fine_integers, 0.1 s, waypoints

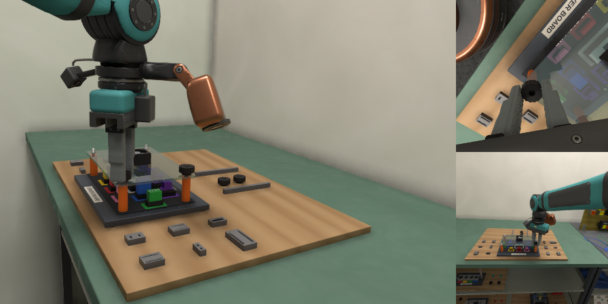R 391 298 91, 0 0 -100, 32 95 0, 24. Camera 411 -262 256, 24 94 -23, 97 -23 5
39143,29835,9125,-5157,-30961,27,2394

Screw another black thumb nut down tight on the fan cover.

39170,29816,9168,-17421,-26101,21,1334
